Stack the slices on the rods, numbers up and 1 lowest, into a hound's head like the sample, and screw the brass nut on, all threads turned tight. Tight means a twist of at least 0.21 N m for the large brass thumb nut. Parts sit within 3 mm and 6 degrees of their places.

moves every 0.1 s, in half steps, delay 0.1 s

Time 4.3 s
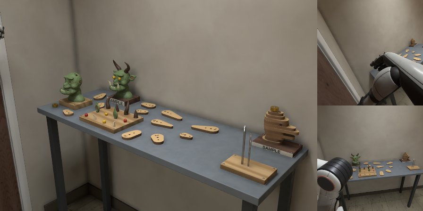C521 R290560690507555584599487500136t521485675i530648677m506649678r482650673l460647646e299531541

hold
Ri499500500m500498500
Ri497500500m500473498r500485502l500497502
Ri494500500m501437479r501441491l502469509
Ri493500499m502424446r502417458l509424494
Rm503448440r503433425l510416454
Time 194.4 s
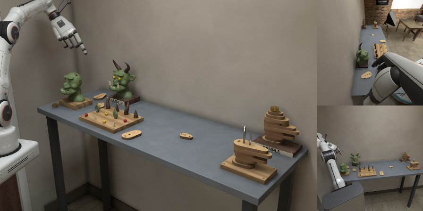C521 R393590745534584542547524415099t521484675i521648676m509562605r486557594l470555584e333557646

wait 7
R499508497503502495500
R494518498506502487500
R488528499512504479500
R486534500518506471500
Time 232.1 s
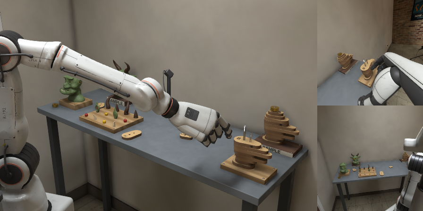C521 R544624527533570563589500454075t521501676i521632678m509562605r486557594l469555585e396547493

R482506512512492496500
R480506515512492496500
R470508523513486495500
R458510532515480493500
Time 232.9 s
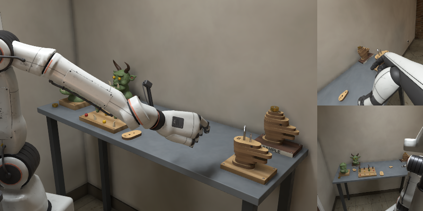C521 R523629545511559580599499487075t521501676i521632678m509562605r486557594l469555585e392546493

R406520583501446503500
R406520583499446502500
R409520583493448500500
R410518584485452497500
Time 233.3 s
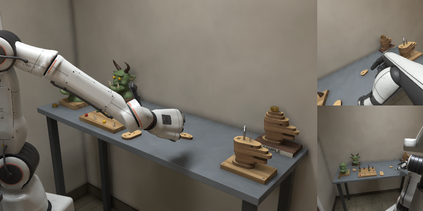C521 R501634563481561577597499525075t521501676i521632678m509562605r486557594l469555585e394547493

R417512578472458491500
R423508569460466484500
R428504565454472478500
R433504561455476474500
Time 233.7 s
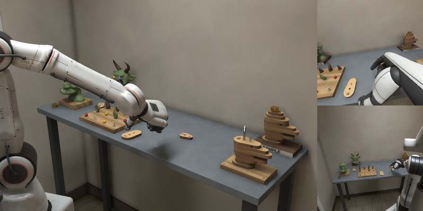C521 R485637576471578555588500547075t521501676i521632678m509562605r486557594l469555585e389546492

R440504556458478473500
R445506552465482476500
R449512550473486479500
R452520542478488482500
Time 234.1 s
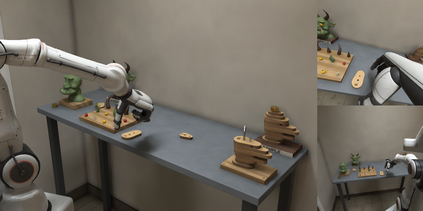C521 R473639587481595525580500559075t521501676i521632678m509562605r486557594l469555585e384547488

R463524533486492488500
R475524522
R488518511500498500500
hold
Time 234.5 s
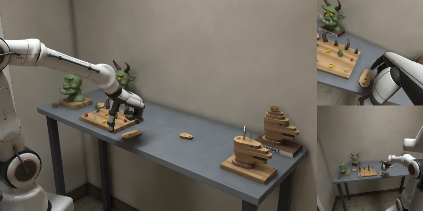C521 R466645593487598516578500563075t521501676i521632678m509562605r486557594l469555585e385547487

hold
hold
hold
hold
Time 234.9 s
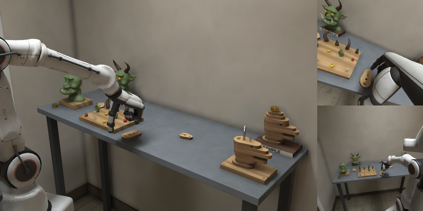C521 R466645593487598516577500564075t521501676i521632678m509562605r486557594l469555585e386547487

R501500498
hold
hold
R512508508t500502500i500499500
R522518520501502498500t500504500i500497500
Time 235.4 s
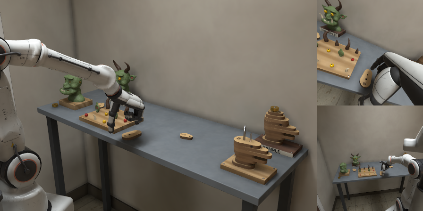C521 R466645593487598516577500564075t521501676i521632678m509562605r486557594l469555585e387547488

R529530528t500507501i500493501m500500496r500501497l501501497
R529536525t499500500i500499500m500500501r499500500l501500500
R520536516t500498500i500502500r500500501
R510528510m500500502r500500502
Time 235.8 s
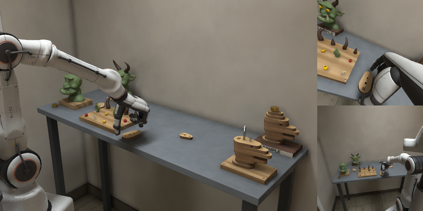C521 R472652598487598516578500563069t521505677i521628678m509562604r486557593l470556584e394547496

R503520502503502499500
R500516500
R500510500
R498506499
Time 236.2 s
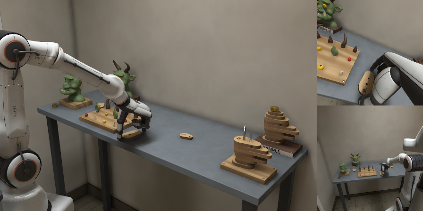C521 R473657599487598517578499562071t521503677i521630678m509562605r486557594l470555585e396547498

hold
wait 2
Rt499505500i500496500
R498500499t499511500i500490500
Rt500512500i500489500
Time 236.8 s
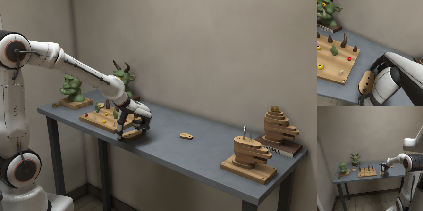C521 R473657599487598517578500562069t522504677i521627678m509562605r486557594l470555585e396547498

Rt500512500i500490500
Rt500501500i500501500
Rt500504500i501497500m500500498r500500498l500500498
Rt500506500i501495500m500499495r500500496l501500496
Rt500507500i500494500r500500496
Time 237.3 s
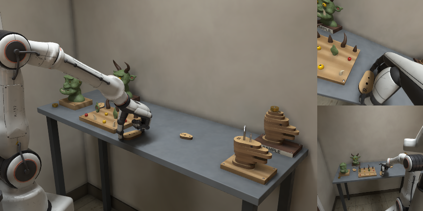C521 R473657599487598517578499562061t522509677i522621678m509562604r486557593l470555584e396547498

R500498500i500494500m500500495r500500496l501501496
R500486500t500508500m500500495r500500496l501501496
R500470500m500500496r500500496
R502454497m500500496r500501496l500501497
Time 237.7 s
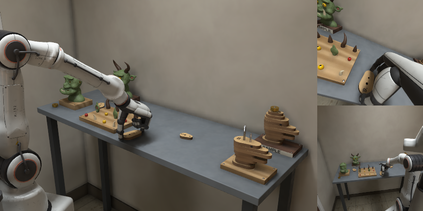C521 R473655599487598517578499562060t521510676i521621678m509561597r486557587l471556578e395547497

R507446493503502502500
R520446478512506511500m500501497r499501497l500501498
R532452464520510516500
R541464455527514521500m500502498r499502498l500501498
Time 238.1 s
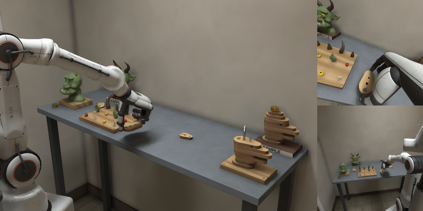C521 R475645597485597521580499561060t521510676i521621678m509561594r486558584l470557576e392547494

R546476451530516523500
R551482443536518525500
R554484440542520524500
R557486435545524524500
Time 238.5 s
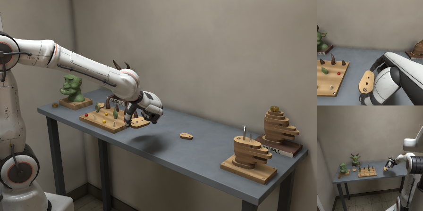C521 R486638586472583549587500549061t521510676i521621678m509563592r486559582l469558574e392547493

R561486433542528520500
R567482425533534513500
R571476418522538508500
R572472416509542504500
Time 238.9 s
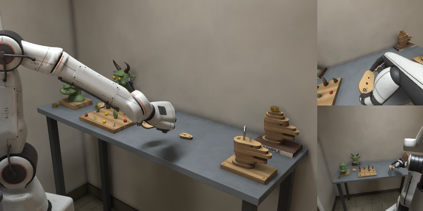C521 R501633572478561576596499528061t521510676i521621678m509563592r486559582l469558574e395547493

R576470414502548501500
R575468416499550502500
R574470418497548501500
R577468417497548498500
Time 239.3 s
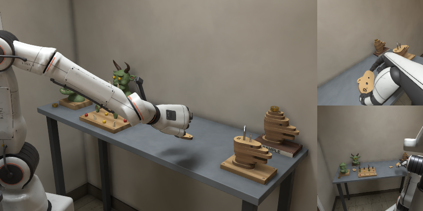C521 R519626553504558581600501494061t521510676i521621678m509563592r486559582l469558574e390546493

R575468423496548499500
R562474438494540501500
R549476454492530502500
R533484470488520504500
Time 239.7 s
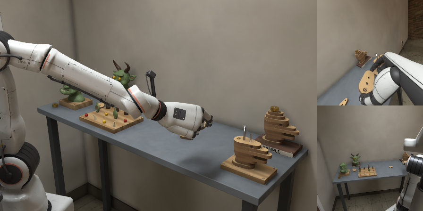C521 R535620537528560575593501464061t521510676i521621678m509563592r486559582l469558574e390547493

R523486482486514503500
R518488488486510503500
R516488491488508504500
R514490490489506505500
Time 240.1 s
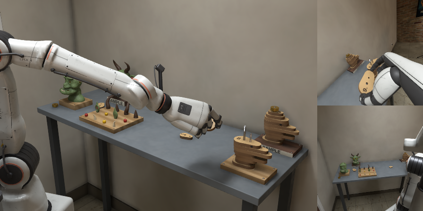C521 R540618532532567566590501456061t521510676i521621678m509563592r486559582l469558574e391546493

R515490489489506505500
R515490489488508506500
R516490487485508507500
R520488485483508507500
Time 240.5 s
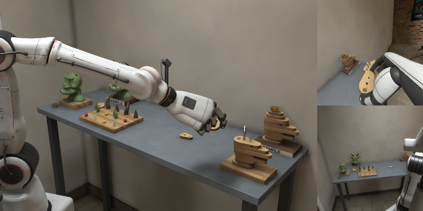C521 R544616529532574559587501451061t521510676i521621678m509563592r486559582l469558574e393547493

R526486479478510511500
R535482473474514516500
R543478469468516522500
R554476464464516524500
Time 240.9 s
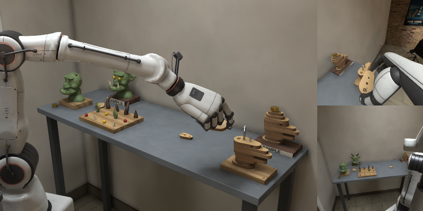C521 R550614523528586543582501443061t521510676i521621678m509563592r486559582l469558574e403547495

R558476462464516524500
R558480465471514521500
R554486474479512517500
R542494488489506509500
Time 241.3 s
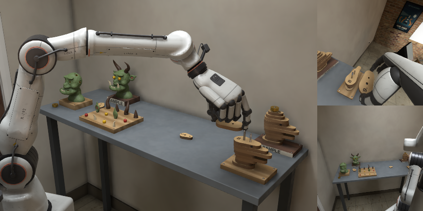C521 R562610514516597519575501434061t521510676i521621678m509563592r486559582l469558574e425553500

R532500500
R515500503
R503500502498500499500
hold
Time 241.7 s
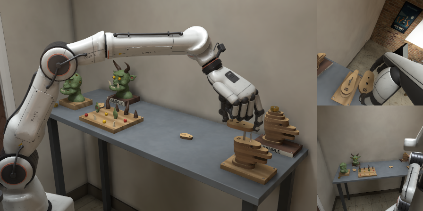C521 R568610513513598516574501433061t521510676i521621678m509563592r486559582l469558574e430556501

hold
hold
hold
R494496501
hold
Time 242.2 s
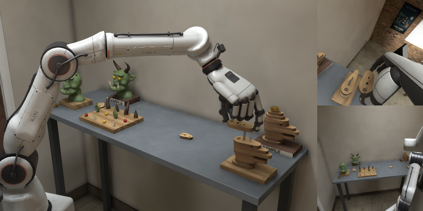C521 R568610513514598515574500432061t521510676i521621678m509563592r486559582l469558574e430556501

hold
hold
R510500517
R525500534500498500500
R536506547
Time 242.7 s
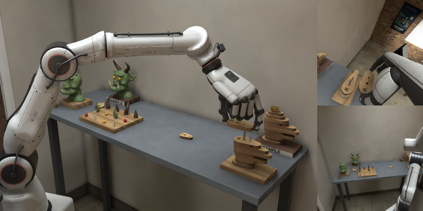C521 R569610516514598515574500433061t521510676i521621678m509563592r486559582l469558574e433558502

R537510548t502507500r500501499
R527512538
R516512523
R506508509
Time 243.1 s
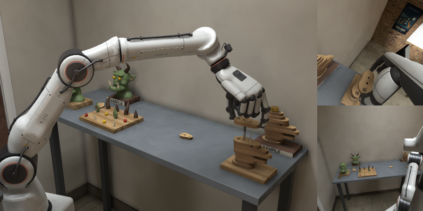C521 R577613525513598515574501433061t523510677i521621678m509563592r486560581l469558574e441564507

R502508504
R499506502
R497504501
R498502499t499507500
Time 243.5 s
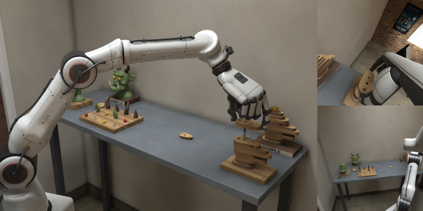C521 R578615526513598515574500433061t523510677i521621678m509563592r486560581l469558574e442564507

R498502499
hold
R496500499
hold
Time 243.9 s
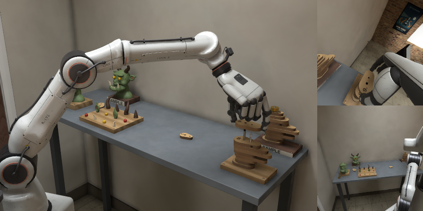C521 R578616526513598515574500433060t522511676i521621678m509563592r486560581l469558574e442564507

hold
R498504499
R498512499
R498520499
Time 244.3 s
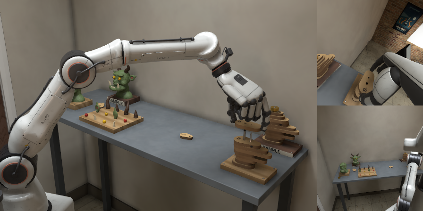C521 R578617526513598515574500433060t522511676i521621678m509563592r486560581l469558574e441564507

R497522501
R497528501
R497532501
R498530499
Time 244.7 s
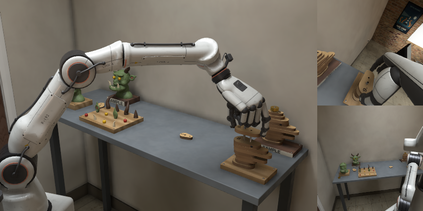C521 R578623526513598515574500433060t522511676i521621678m509563592r486560581l469558574e441564507

R498524499
R496516499
R497510501
hold
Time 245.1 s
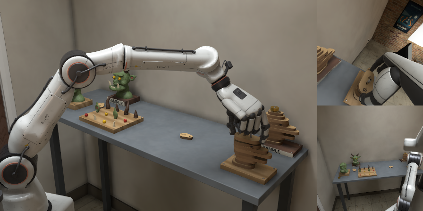C521 R578628526513598515574500433060t522511676i521621678m509563592r486560581l469558574e441564507

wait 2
Rt500505500i500495500
R498496499t500502500i500498500
Rt500499500i500501500
R495496497t500499500i500501500
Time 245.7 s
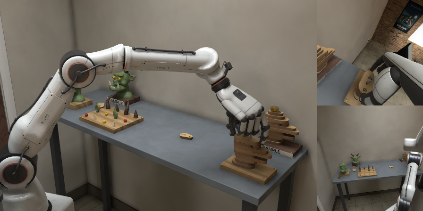C521 R578628526514598515574500433061t521510676i521622678m509563592r486560581l469558574e441564507

R488490489t500498500i500502500
R480480479t500497500i500502500
R470476467t500494500i500506500m500499503r500499502l500499502
R460472460501498498500t500490500i500511500m500499508l501497504
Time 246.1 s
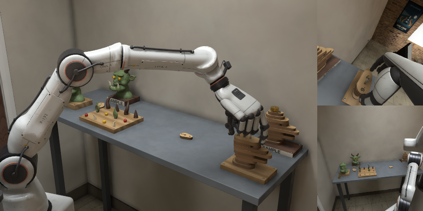C521 R575626523514598515574500433065t521507676i521624678m509563592r486560581l469558574e437560504

R456452465505498496500t500487500i500515500m500500509r500498509l501498508
R455430481509496494500t500488500m500500508
R457414519515494489500t500487499i500512498m500499505r500499506l500500505
R462412559524490483500t500491499m500499504r500500503
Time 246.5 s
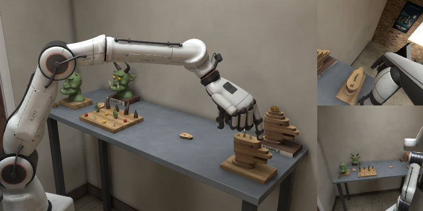C521 R566614518517596521576500435089t521492676i521641678m509562603r486558590l470556582e423553500

R454426585532488478500r500500503l501500502
R442448591536488479500
R430462595539488478500
R424472596539486478500
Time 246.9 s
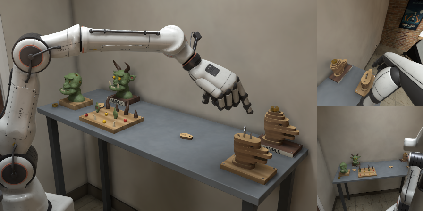C521 R558600535528587541581502441099t521485675i521648676m509562605r486557593l470556584e410549498

R420482595537484482500
R420488595535484485500
R417490596531484490500
R417492596523482494500
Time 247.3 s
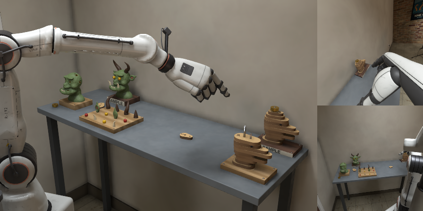C521 R539594559534565568588504452099t521484675i521648676m509562605r486558593l470556584e389547492

R418494597514480500500
R417496598507478505500
R416496600504478505500
R416496597502478504500
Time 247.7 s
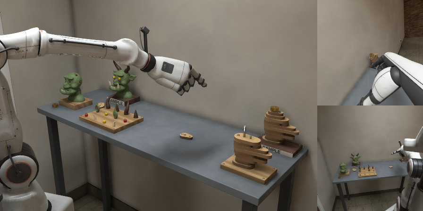C521 R521592581524558578593508465099t521484675i521648676m509562605r486558593l470556584e383547488

R413500601501478506500
R413502598501478506500
R414502596501476506500
R411504597501476506500
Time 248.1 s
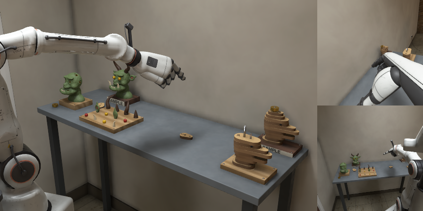C521 R502592602511558581597510479099t521484675i521648676m509562605r486558593l470556584e384547487

R411508597501476506500
R412510595501476506500
R411512597500476507500
R412514592500478507500
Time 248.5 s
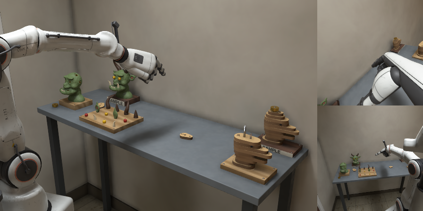C521 R482594622496558581599514495099t521484675i521648676m509562605r486558593l470556584e388547489

R409518593501478506500
R407520592499478504500
R409522590492478504500
R410526588483476503500
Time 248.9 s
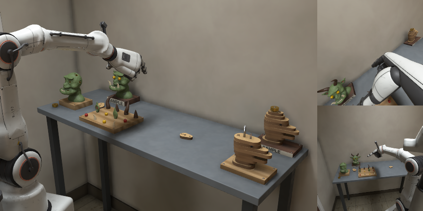C521 R462597642481559579598518510099t521484675i521648676m509562605r486558593l470556584e393547496

R407530589476476500500
R406536586471476499500
R407542582468476497500
R409550576467476494500
